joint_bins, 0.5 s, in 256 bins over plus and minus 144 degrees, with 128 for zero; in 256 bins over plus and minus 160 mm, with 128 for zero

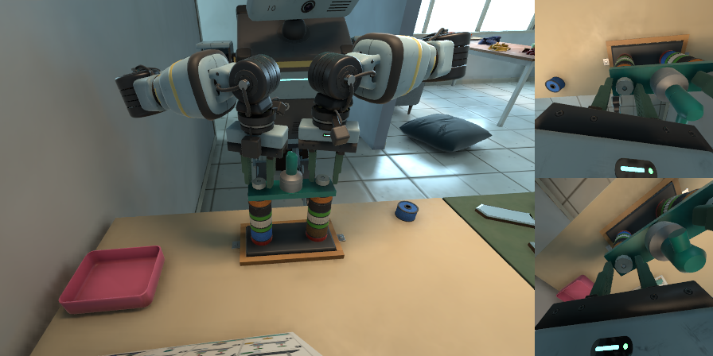R joints 123 27 -80 91 92 -101 -95, 538 -121 201, 0 -1 -100, 35 94 -1, 39. L joints 134 12 -96 82 102 -89 53, 537 20 200, 2 1 -100, -28 -96 -1, 39. Torso joints 361. Base. Camera 996 -117 511, -83 3 -56, 5 100 -2

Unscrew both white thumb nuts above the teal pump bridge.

129 128 127 128 129 129 181 90 126 128 131 128 126 126 75 90 127 128 128 128
